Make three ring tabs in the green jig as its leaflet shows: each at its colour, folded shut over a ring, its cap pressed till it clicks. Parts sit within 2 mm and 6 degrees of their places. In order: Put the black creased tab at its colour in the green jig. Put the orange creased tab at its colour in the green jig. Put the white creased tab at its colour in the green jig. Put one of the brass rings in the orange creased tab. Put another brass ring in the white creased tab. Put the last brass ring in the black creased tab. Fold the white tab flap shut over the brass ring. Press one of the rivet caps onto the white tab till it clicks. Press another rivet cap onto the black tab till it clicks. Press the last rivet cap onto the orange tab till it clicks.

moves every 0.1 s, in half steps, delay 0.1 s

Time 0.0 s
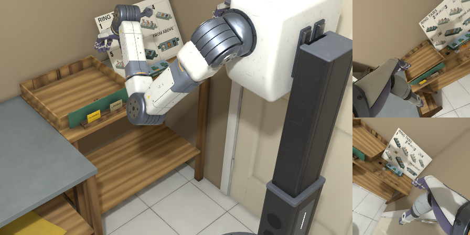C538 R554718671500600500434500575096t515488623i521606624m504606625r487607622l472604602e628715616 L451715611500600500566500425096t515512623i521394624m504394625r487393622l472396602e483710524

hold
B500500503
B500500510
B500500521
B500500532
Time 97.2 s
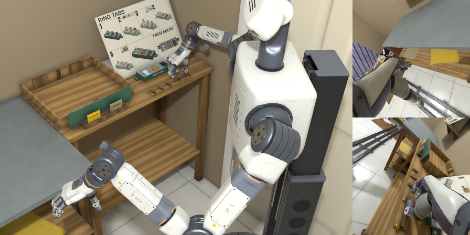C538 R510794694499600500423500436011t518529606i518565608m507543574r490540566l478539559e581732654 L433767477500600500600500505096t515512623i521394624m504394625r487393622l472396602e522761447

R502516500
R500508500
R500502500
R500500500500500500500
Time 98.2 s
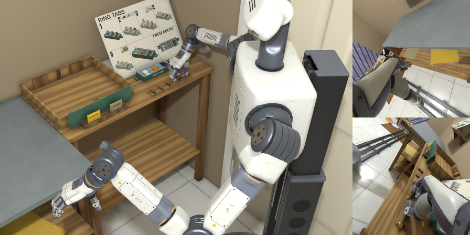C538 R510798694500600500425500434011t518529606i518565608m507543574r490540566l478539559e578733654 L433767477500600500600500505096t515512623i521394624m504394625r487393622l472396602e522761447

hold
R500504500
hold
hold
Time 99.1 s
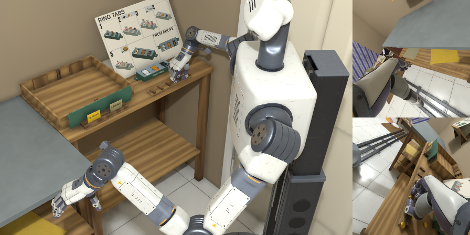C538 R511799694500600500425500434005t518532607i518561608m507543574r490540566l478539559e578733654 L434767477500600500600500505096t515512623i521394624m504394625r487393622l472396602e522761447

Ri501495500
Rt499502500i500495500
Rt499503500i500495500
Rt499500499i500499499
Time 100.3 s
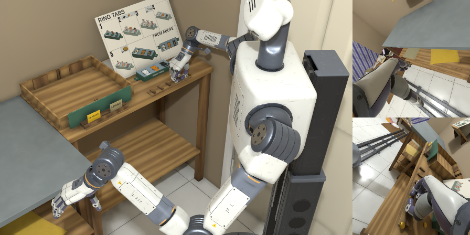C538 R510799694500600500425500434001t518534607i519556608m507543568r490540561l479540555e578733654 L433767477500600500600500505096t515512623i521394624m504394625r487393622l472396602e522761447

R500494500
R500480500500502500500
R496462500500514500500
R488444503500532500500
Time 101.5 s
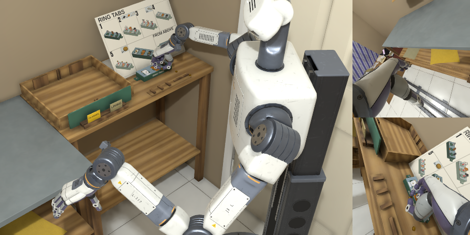C538 R486786699501600499404501527001t518534607i519556608m507545565r490542558l478541553e581729655 L434767477500600500600500505096t515512623i521394624m504394625r487393622l472396602e521762447

R423502515502564502500i501494496r500501498l500501498
R435508512502548500500m500501499r500501498
R455512510502532500500
R474516506502518500500
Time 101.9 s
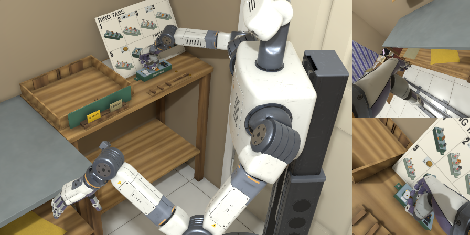C538 R473787701500600500419500559002t518534607i519555608m507545563r490543556l478542551e569728658 L433767477500600500600500505096t515512623i521394624m504394625r487393622l472396602e521762447

R492516503500508500500i501495497
Rt500504498i501497499
Rt500503498m500499501r500499501l501499501
Rm500499502r500499502l501499502
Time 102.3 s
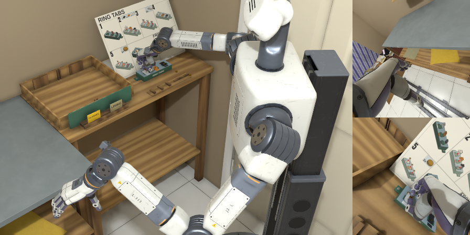C538 R472789701500600500421500562001t518534607i519556608m507545563r490543556l478542551e568729658 L433767477500600500600500505096t515512623i521394624m504394625r487393622l472396602e521762447

Rm500499503
Ri500497498r500500502
hold
R500502500
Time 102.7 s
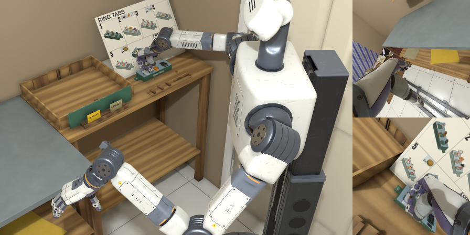C538 R472789701500600500421500562001t518534607i519556608m507544566r490542559l479541553e568729658 L433767477500600500600500505096t515512623i521394624m504394625r487393622l472396602e521762447

R500508502
R500516502
R500520502
R500518500
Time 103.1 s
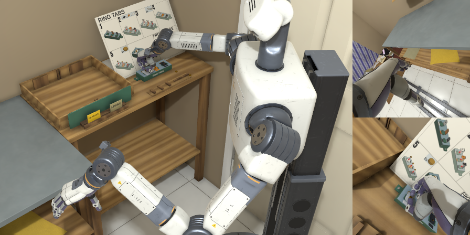C538 R472792702500600500421500562001t518534607i519556608m507544566r490542559l479541553e567730657 L433767477500600500600500505096t515512623i521394624m504394625r487393622l472396602e521762447

R500510500
R500506500l500500501
Rt501504498i501496498
Ri501495498m500500499r500500499l500500499
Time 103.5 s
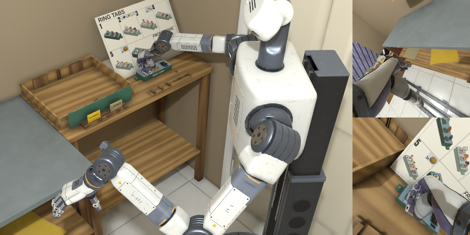C538 R472793702500600500421500562001t518534606i519556608m507544566r490542559l478541554e567731657 L434767477500600500600500505096t515512623i521394624m504394625r487393622l472396602e521762447

Rt501505498m500501498r500500498
Ri501494497l500501498
Rt500506497m500501498r500501498
Rl500501499
hold
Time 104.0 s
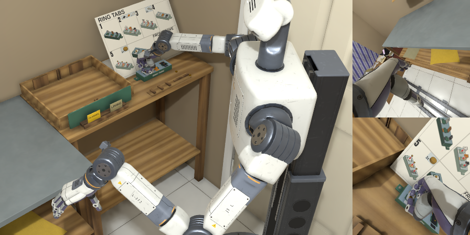C538 R471793702500600500421500562002t518534606i519556608m507545564r490543557l478542552e567731657 L434767477500600500600500505096t515512623i521394624m504394625r487393622l472396602e521762447

Rm500500499
hold
hold
hold
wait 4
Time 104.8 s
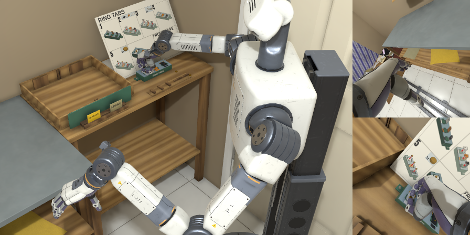C538 R471793702500600500421500562002t518534606i519556608m507545563r490543556l478542551e567731657 L434767477500600500600500505096t515512623i521394624m504394625r487393622l472396602e521762447

hold
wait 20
Rt501506497
R500502500t500503499i500497499
R502500500t500499500i500501500
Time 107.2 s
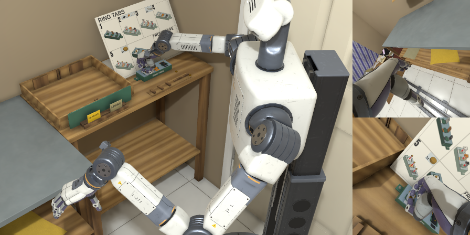C538 R471793702500600500421500562002t518534606i519556608m507545563r490543556l478542551e567731657 L434767477500600500600500505096t515512623i521394624m504394625r487393622l472396602e521762447

Rt500497500i500502500
R502498500t500495502i500505500
R512490501500504500500t500494501i499509500m500499503r500499502l500499502
R530482503500510500500t500497500m500498507r500497504
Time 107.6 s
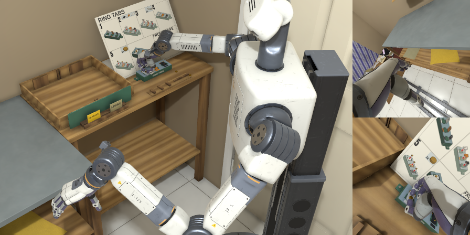C538 R472792702500600500422500562009t518529608i519561608m507545563r490543557l478542552e568731657 L433767477500600500600500505096t515512623i521394624m504394625r487393622l472396602e521762447

R560486502500524500500m500498507r500498506l501498505
R585494504500540500500t499501499m499499507r500499504l500499504
R605498506500558500500m499500505l500500503
R615498509500570500500r500500502l500500502e569534461
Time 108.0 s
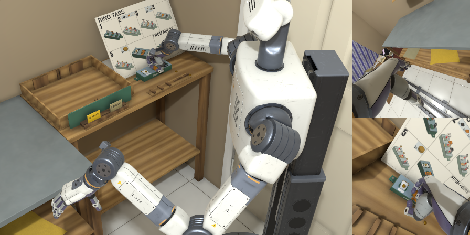C538 R488790703500600500440500580011t517529607i518565608m506543572r490541562l478540556e580734653 L433767477500600500600500505096t515512623i521394624m504394625r487393622l472396602e521762447

R619500509500578500500e560534458
R617500507500578500500r500500502e546534459
R607502506500570498500m500500501r500500502l500500501e537530462
R597506505500560498500r500500502e529524469
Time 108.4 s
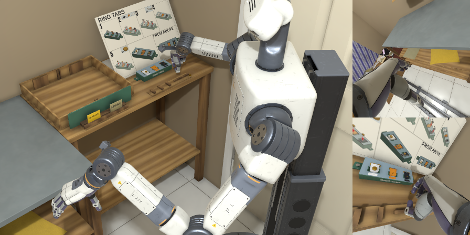C538 R511790704499600500487500599011t517529606i518565608m506543574r490540564l478540558e591741645 L433767477500600500600500505096t515512623i521394624m504394625r487393622l472396602e522762447

R579516505500546498500e524518474
R560524502500534498500l501499501
R532528501500520498500
R512526501500510498500
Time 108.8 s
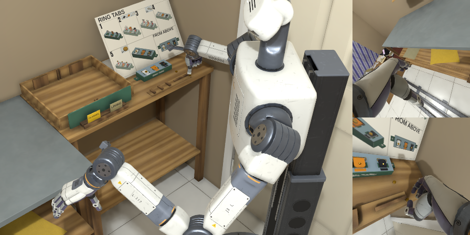C538 R524794705499600500513500599010t517529606i518565608m506543574r490540566l479539559e595745640 L434767477500600500600500505096t515512623i521394624m504394625r487393622l472396602e522761447

R502518500
R500508500
hold
hold
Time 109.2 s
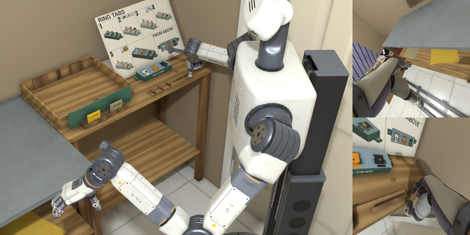C538 R524796705500600500514500599010t517529606i518565608m506543574r490540566l479539559e594745640 L433767477500600500600500505096t515512623i521394624m504394625r487393622l472396602e522761447

R498508500
R498514498
R498518498
R500516500
hold
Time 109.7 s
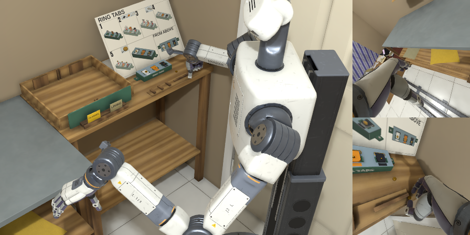C538 R524799705500600500514500599010t517529606i518565608m506543574r490540566l479539559e593746639 L433767477500600500600500505096t515512623i521394624m504394625r487393622l472396602e522761447

hold
hold
Rt500505500i500495500
hold
Ri500495500
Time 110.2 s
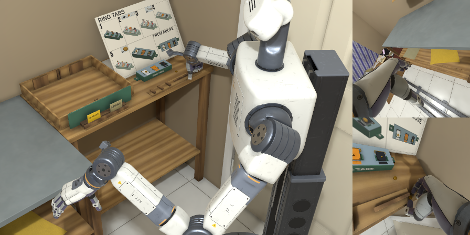C538 R524799705500600500514500599007t517531606i518563608m506543574r490540566l479539559e593747639 L433767477500600500600500505096t515512623i521394624m504394625r487393622l472396602e522761447

Ri500495500
Rt500501500i500495500
Rt500501500i500495500
Rt501503500i501495500
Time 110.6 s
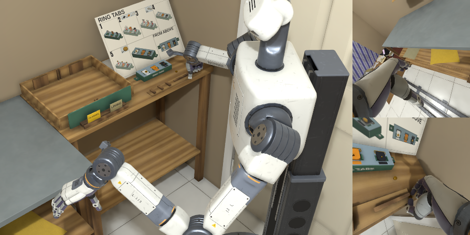C538 R524799705500600500514500599001t517534606i518558608m506543574r490540566l479539559e593746639 L433767477500600500600500505096t515512623i521394624m504394625r487393622l472396602e522761447

Rt501500500i500499500
Rt501501499i501497498m500501499
Rt500503498i500496497m500500498r500500498l500500498
Rt500503498m500500497r500500497
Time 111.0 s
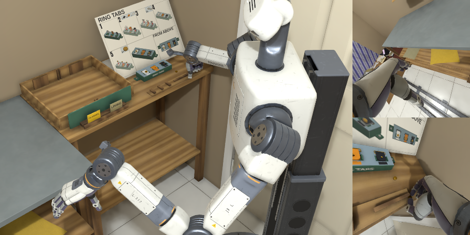C538 R524799705500600500514500599001t518534607i519556608m506543573r490540566l479539559e593746639 L433767477500600500600500505096t515512623i521394624m504394625r487393622l472396602e522761447

Rt500505498i501495498m500500497l501500497
Rm500500497r500500497
Rt500506497i501494497m500500497r500500497l501501498
Rt500507497i501493497m500500497l500500498
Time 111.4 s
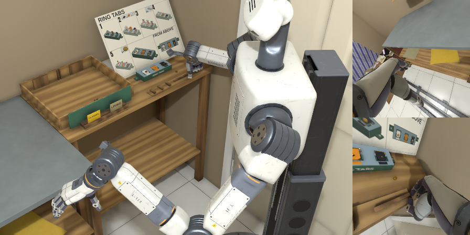C538 R524799705500600500514500599000t518534607i519556608m506543570r490540562l479539556e593746639 L433767477500600500600500505096t515512623i521394624m504394625r487393622l472396602e522761447

Rm500500497r500500497l500500498
R500494500
R500478500500498500500m500500497r500501497l500501498
R492456505500488500500
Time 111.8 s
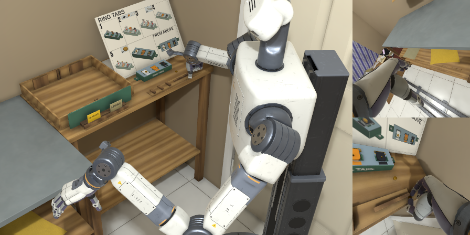C538 R524798705500600500514500599000t517534607i519555609m506543567r491540559l479539554e594746639 L433767477500600500600500505096t515512623i521394624m504394625r487393622l472396602e522761447

R479436510500474500500e510466523
R452440523500458500500m500501498r499501498l500501499e495458537
R418460542500442500500e470456549
R398484552500436500500e449458553
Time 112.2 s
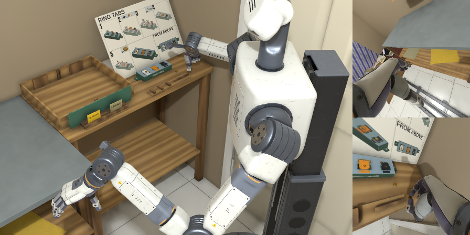C538 R517787708500600500493500600001t517534607i519555609m506544564r490541557l479541552e592739646 L434767477500600500600500505096t515512623i521394624m504394625r487393622l472396602e522762447

R398494552500438502500e440460550
R414500542500450502500t502507496m500501499r500502499l500501499
R431504535500464502500
R450510525500476502500
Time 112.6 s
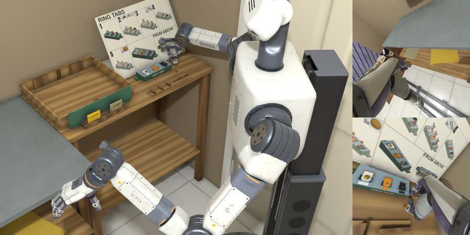C538 R498786717500600500455500589001t517534607i519555609m506545563r490543556l478542551e580731655 L433767477500600500600500505096t515512623i521394624m504394625r487393622l472396602e521762447

R469516515500486502500
R487516507
R496510502t501506497i501495497
Rt501504498i501496498m500500501
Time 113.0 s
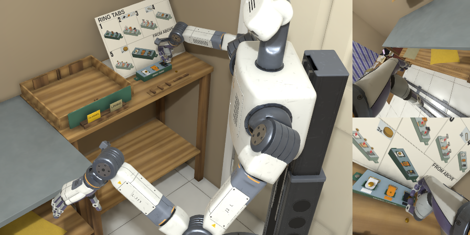C538 R493789720500600500447500585001t517534607i519555609m506545562r490543556l478542551e576731656 L433767477500600500600500505096t515512623i521394624m504394625r487393622l472396602e521762447

Ri501497498m500499502r500499502l501499501
Rm500499503l501499502
Rm500499503r500499503
Rl500499502
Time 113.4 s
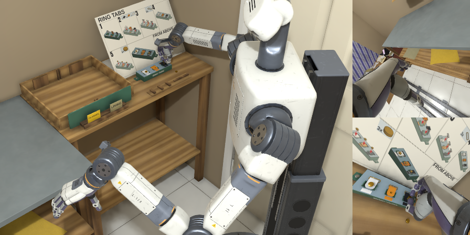C538 R493789720500600500448500585001t517534607i519555609m506544565r490542557l479541552e576731656 L433767477500600500600500505096t515512623i521394624m504394625r487393622l472396602e521762447

R500502500
R500508500
R500514502
R500518502
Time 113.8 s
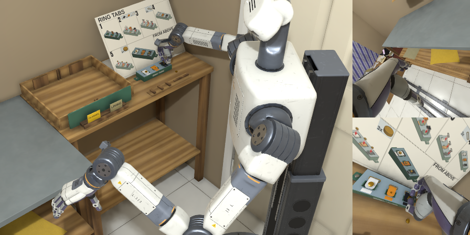C538 R493790720500600500448500585001t517534607i519555609m506544566r490542559l478540554e576732655 L433767477500600500600500505096t515512623i521394624m504394625r487393622l472396602e521762447

R500518500
R500512498
hold
hold
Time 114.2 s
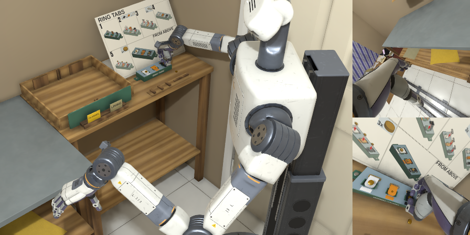C538 R493793720499600500447500585001t517534607i519555608m506544566r490542559l478540554e575732655 L434767477500600500600500505096t515512623i521394624m504394625r487393622l472396602e521762447

Rt501505497i500496498
Rt501506497i500495498m500500499r500500499l501501499
Rt500503499i500498499l500500499
R502502502t501500500i501500500m500500501r500500501l500499500
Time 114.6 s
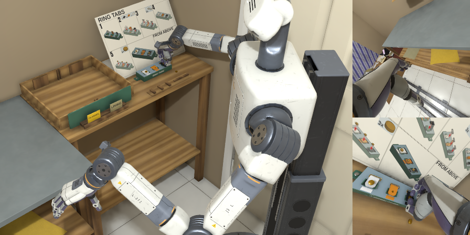C538 R493793720499600500447500585001t517534607i519555608m506544565r490542558l478541553e575732655 L433767477500600500600500505096t515512623i521394624m504394625r487393622l472396602e521762447

R502500502t500498500i500502500m500500501r500500501l500499501
Rt500495500i500505500l500500501
R508494497500504500500t500492501i499510500m500500502r500499502l500500501
R519484492500510500500t500496500i499508500m500499505r500498503l500500502
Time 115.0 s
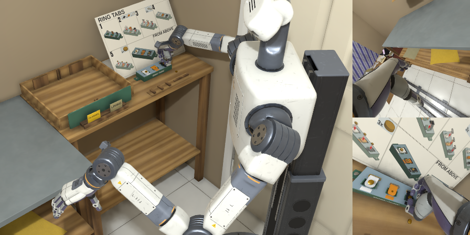C538 R493793720500600500448500585006t517531607i519559608m506544566r490542559l478540554e576732655 L433767477500600500600500505096t515512623i521394624m504394625r487393622l472396602e521762447

R537484484500526500500t500499500m500500506r500499504
R554490479500546500500m500500505r500499504
R560506476500558500500m500500503r500500502l501500502e530526477
R554524479500560500500m500500502r500500502
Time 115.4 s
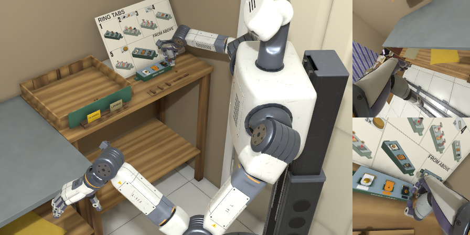C538 R501790717499600500468500595011t517528607i518565608m506544573r490540564l478540556e582736651 L433767477500600500600500505096t515512623i521394624m504394625r487393622l472396602e521762447

R537534486500548498500r500500502
R517534492500528498500l500500502
R506524497500512498500
R502514500
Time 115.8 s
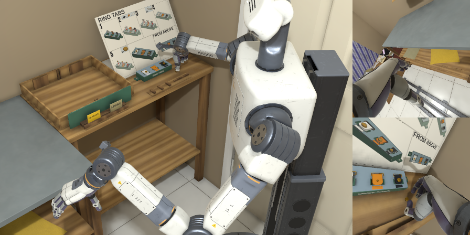C538 R508796715500600500496500600011t517528607i518565608m506544574r490540566l479540558e582741649 L433767477500600500600500505096t515512623i521394624m504394625r487393622l472396602e521762447

R500504500500502500500
Rl500499501
hold
hold
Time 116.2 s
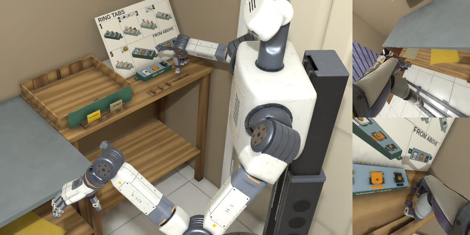C538 R508797715500600500497500600011t517528607i518565608m506544574r490540566l478539560e581741648 L433767477500600500600500505096t515512623i521394624m504394625r487393622l472396602e521762447

R500506500
R500514500l501500500
R500518500
R500516500
hold
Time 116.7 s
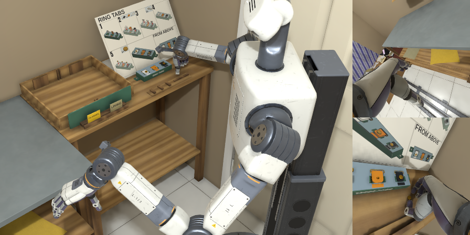C538 R508800715500600500497500600011t517528607i518565608m506544574r490540566l479539560e581742648 L433767477500600500600500505096t515512623i521394624m504394625r487393622l472396602e521762447

R500504500
hold
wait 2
Rt500505500i500495500
hold
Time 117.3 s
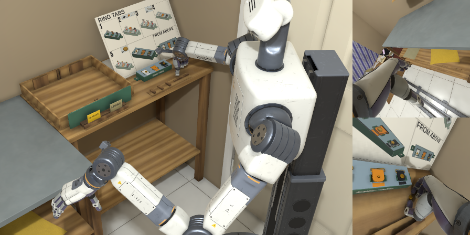C538 R508801715500600500497500600010t517529607i518565608m506544574r490540566l479539560e581742648 L433767477500600500600500505096t515512623i521394624m504394625r487393622l472396602e521762447

Ri500495500
Rt500502500i501495500
Ri501495500
Rt500498500i501495500
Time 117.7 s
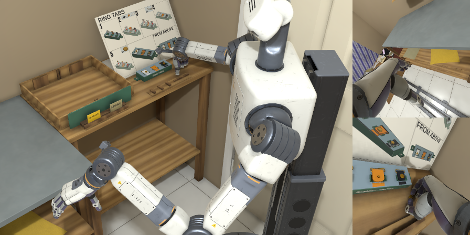C538 R508801715500600500497500600002t517534607i519558608m506544574r490540566l479539560e581742648 L433767477500600500600500505096t515512623i521394624m504394625r487393622l472396602e521762447

Rt500496500i500495500
Rt500500499i500499499
Rt500505498i500498498m500500499r500500499l500500499
Rt501507498i501497498m500500497r500500497l500500498
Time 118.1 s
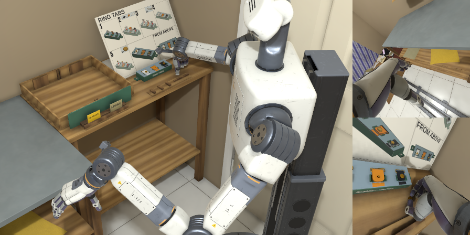C538 R508801715500600500497500600002t517533606i519555607m506544574r490540566l479539559e581742648 L433767477500600500600500505096t515512623i521394624m504394625r487393622l472396602e521762447

Rt500504498l500500497
Rt501504498i501496498m500500497r500500497
Rt500505498i500494497m500500497r500500497l501501497
Rt500506498i501494497m500500497r500500497
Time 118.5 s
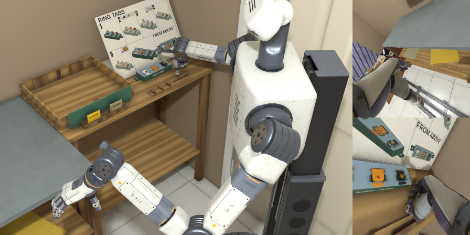C538 R508800715500600500497500600001t518534606i519555608m506544570r490540562l479539556e581742648 L433767477500600500600500505096t515512623i521394624m504394625r487393622l472396602e521762447

Rt500506497i501493496m500500497r500500497l501501498
R500500502m500500497r500500497l500500498
R500488502500498500500
R500472500500496500500m500500497r500501497l500500498
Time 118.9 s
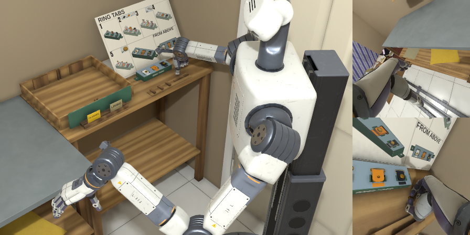C538 R508800715500600500497500600001t518534607i519555608m506544566r490540559l479540553e581742648 L433767477500600500600500505096t515512623i521394624m504394625r487393622l472396602e521762447

R494450499500486500500
R482438496500476500500e514468517
R453444494500462500500m500501498r499501499l500501499e498462524
R425460491500452500500
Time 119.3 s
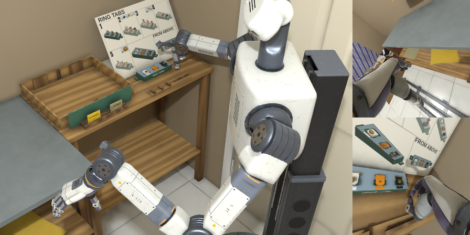C538 R504789714500600500481500598001t518534607i519555608m506544564r490541557l479540552e583736651 L434767477500600500600500505096t515512623i521394624m504394625r487393622l472396602e522761447

R412480488500452500500
R417494490500458500500r500502499l500501499
R431502490500468500500
R445506493500476500500
